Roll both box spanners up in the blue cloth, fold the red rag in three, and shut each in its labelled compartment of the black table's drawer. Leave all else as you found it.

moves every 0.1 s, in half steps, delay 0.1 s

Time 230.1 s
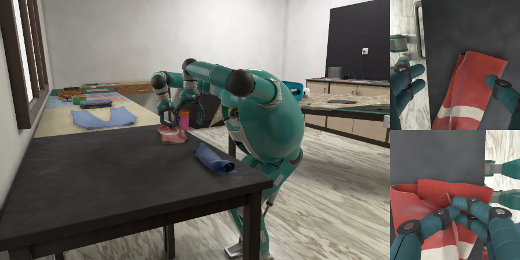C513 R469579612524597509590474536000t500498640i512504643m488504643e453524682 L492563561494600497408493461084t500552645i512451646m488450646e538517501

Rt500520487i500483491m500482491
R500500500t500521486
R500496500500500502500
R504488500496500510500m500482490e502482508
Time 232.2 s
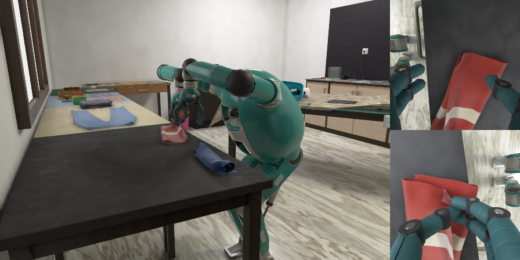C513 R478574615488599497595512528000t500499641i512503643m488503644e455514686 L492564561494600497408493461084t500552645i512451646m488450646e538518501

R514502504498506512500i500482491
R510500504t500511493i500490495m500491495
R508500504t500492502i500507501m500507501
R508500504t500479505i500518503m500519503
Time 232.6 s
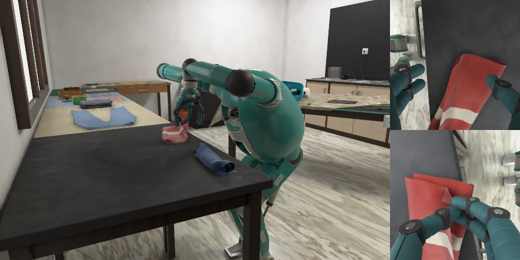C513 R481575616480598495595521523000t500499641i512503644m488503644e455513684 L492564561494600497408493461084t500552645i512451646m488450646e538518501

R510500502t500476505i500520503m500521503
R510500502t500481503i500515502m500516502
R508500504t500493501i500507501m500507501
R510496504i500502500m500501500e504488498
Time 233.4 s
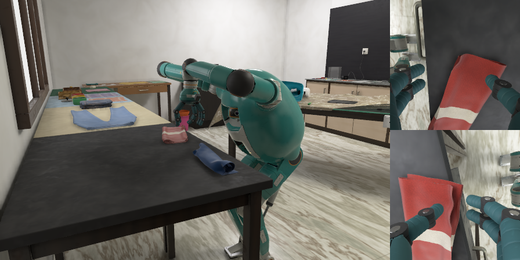C513 R486572618480598495595520524031t500475646i512523647m488523647e456510683 L492564561494600497408493461084t500552645i512451646m488450646e538518501

R454458487504490486500
R452462485504490486500
R464472489504492488500
R480486493
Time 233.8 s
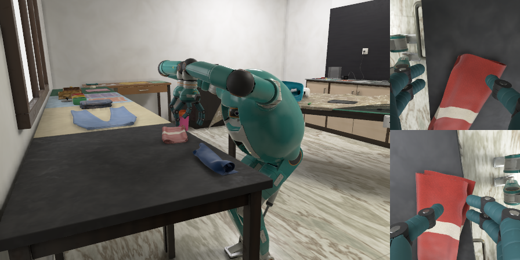C513 R479565616489599496595512530031t500475646i512523647m488523647e456509688 L492563561494600497408493461084t500552645i512451646m488450646e538518501

hold
R500500500
hold
hold
hold
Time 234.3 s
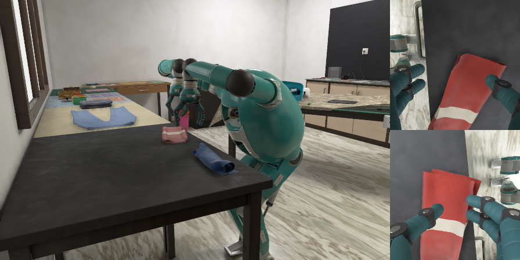C513 R476563615492600497594509532031t500475646i512523647m488523647e456509688 L492563561494600497408493461084t500552645i512451646m488450646e538518501

B499501500
B496504500
B491507500
B485511500
B480514500
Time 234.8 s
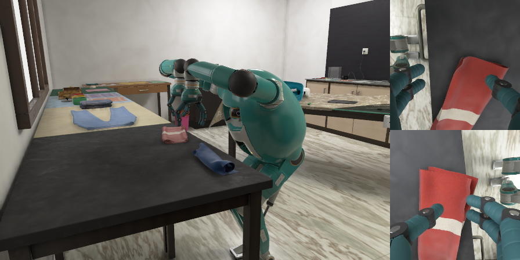C513 R479563614492600497594509532031t500475646i512523647m488523647e459509687 L495564560494600497408493461084t500552645i512451646m488450646e541518501

B476518500
B471521501
B467524501
B463527500
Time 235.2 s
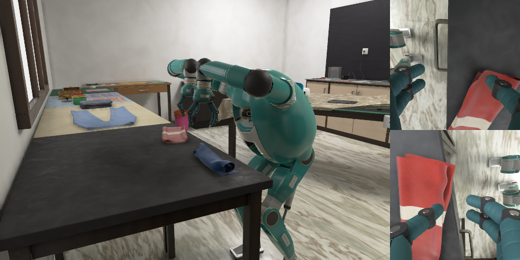C513 R493563611492600497594509532031t500475646i512523647m488523647e471509684 L508564557494600497408493461084t500552645i512451646m488450646e553518498

B460529500
B456531501
B454534501
B451536501
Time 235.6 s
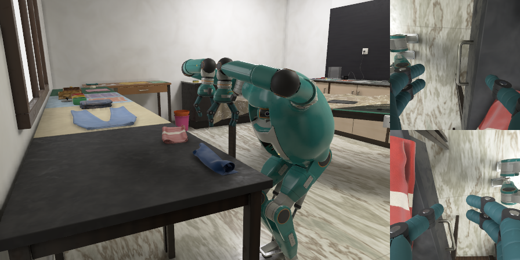C513 R515563606492600497594509532031t500475646i512523647m488523647e492509680 L530564552494600497408493461084t500552645i512451646m488450646e574518493

B449537500
B448538500
B447539501
B446539501
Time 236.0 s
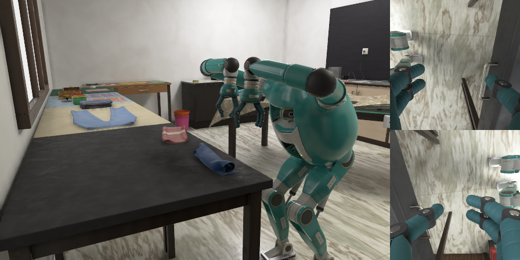C513 R542563600492600497594509532031t500475646i512523647m488523647e518509674 L557563546494600497408493461084t500552645i512451646m488450646e601518487

B446539501
B447538501
B448538501
B450536500
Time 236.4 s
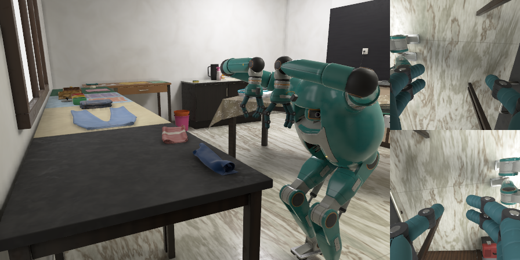C513 R570563594491600497594509532031t500475646i512523647m488523647e546509667 L586563540494600497408493460084t500552645i512451646m488450646e629518481

B451535500
B454534501
B456532501
B459529501
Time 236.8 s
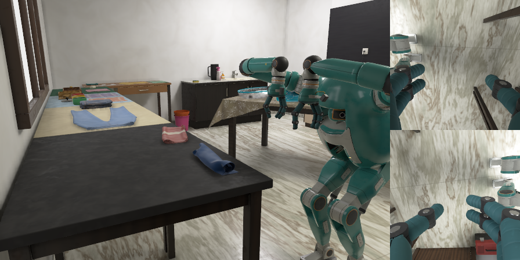C513 R595563588491600497594509533031t500475646i512523647m488523647e572509661 L611563534494600497408493460084t500552645i512451646m488450646e655518475

B463527500
B467524500
B472521500
B476518501
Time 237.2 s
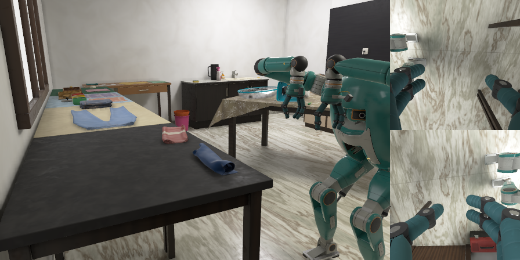C513 R614563584491600497594509533031t500475646i512523647m488523647e591509657 L630563530494600497409493460084t500552645i512451646m488450646e675518471

B481514500
B485510500
B490507500
hold
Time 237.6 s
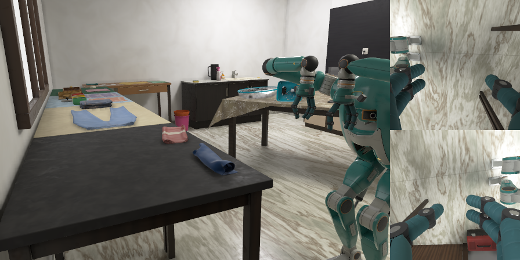C513 R623563582491600497594509533031t500475646i512523647m488523647e602509655 L640563528494600497409493460084t500552645i512451646m488450646e686518469

hold
hold
hold
hold
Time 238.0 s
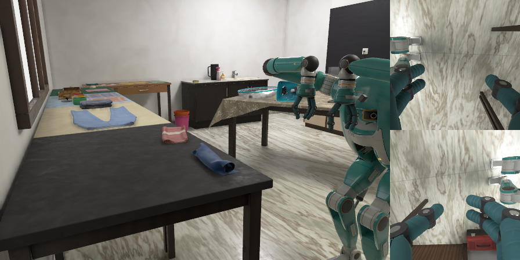C513 R623563582492600497594509533031t500475646i512523647m488523647e603509654 L640564528494600497409493460084t500552645i512451646m488450646e687518469

hold
hold
R478508497498500506500 L478500493t500499500i500502500m500502500
R452514495496498512500 L456500485t500495500i500505500m500506500
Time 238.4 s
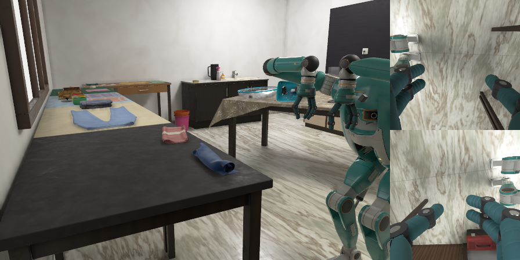C513 R623563582491600497594510533031t500475646i512523647m488523647e603509654 L640563528494600497409493460084t500552645i512451646m488450646e687518469

R422524492494498518500 L431502476i500505500
R402530489491498522500 L411504472t500496500
R394534489489498526500e499520522 L401504467500500498500
R394534487489498526500 L401502467t500501500
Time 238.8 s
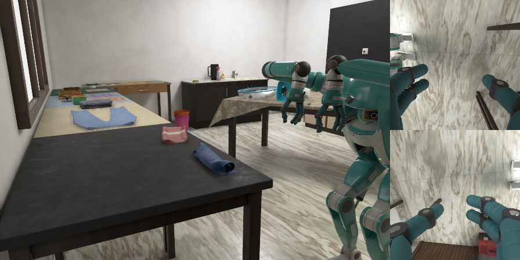C513 R606568580478597491591524533030t500476646i512524647m488523647e602514657 L623564522495600498409494460075t500547645i512455646m488455646e682520472

R394532487489496526500 L403500467t500495500i500506500m500506500
R392534487489496528500 L401500467500498502500t500499500i500501500m500501500
R392534489489498528500 L401502467t500494500i500505500m500505500
R392534489489498528500 L405504467t500501500i500498500m500498500
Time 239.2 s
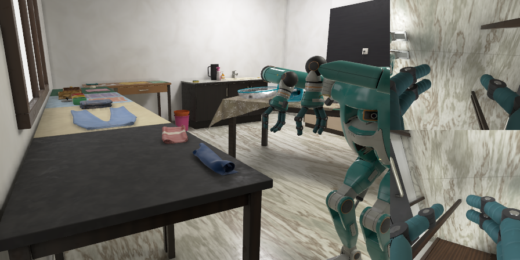C513 R582575577460590484584543533030t500476646i512524647m488523647e602519661 L602564515496600498409495459069t500545645i512458646m488458646e671521480

R392534487489496528500e496524504 L421502474500500502500t500501500
R394534487489496526500 L442500482m500497500
R394534487489498526500 L470498491
R394536487489498528500 L490500498
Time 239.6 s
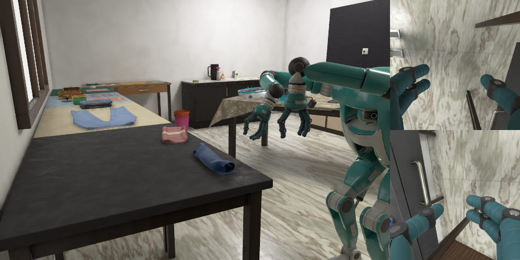C513 R559583574445580477574560530030t500476646i512524647m488523647e601525662 L587565510496600498409495459071t500545645i512457646m488457646e661521491

R394534485489496528500
R396532487489496526500
R414528490489498522500 L500500500500500500500
R438522492492498516500
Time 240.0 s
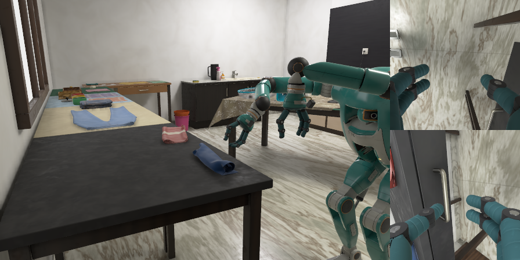C513 R536589571432567470561575527030t500476646i512524647m488523647e600534659 L586565510495600498409495459071t500545645i512457646m488457646e661521492

R468510495496498510500
R490502496
hold
hold
